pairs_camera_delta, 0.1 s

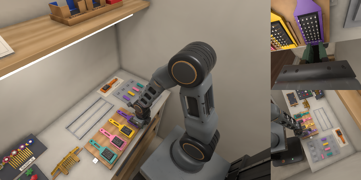R 36 199 781, 1 69 73, 57 -60 56, 20. Base. Camera 759, 1 -68 -73

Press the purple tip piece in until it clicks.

position x=+0 y=+8 z=+9 rotation rx=-0.1 ry=+0.1 rz=-0.1
